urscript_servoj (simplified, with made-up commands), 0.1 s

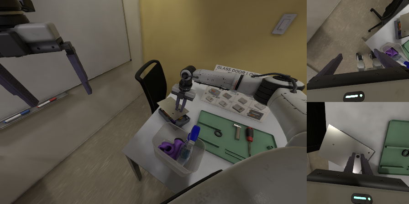R joints 76 56 -85 82 -97 82 84, 510 -373 97, 0 0 -100, -84 -54 0, 23. L joints 128 25 -105 83 -57 97 -125, 465 121 407, 0 0 -100, 0 -100 0, 128. Torso joints 372. Base. Head -23 43. Camera 146 -32 596, 67 -29 -68, -39 -92 0
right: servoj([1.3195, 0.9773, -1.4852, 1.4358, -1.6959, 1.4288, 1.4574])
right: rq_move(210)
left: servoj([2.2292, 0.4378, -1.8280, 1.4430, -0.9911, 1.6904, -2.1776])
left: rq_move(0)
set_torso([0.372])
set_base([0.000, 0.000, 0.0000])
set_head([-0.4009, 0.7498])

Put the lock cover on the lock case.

right: servoj([1.3063, 0.9724, -1.4863, 1.4391, -1.6985, 1.4133, 1.4656])
right: rq_move(228)
left: servoj([2.2297, 0.4390, -1.8280, 1.4451, -0.9914, 1.6896, -2.1771])
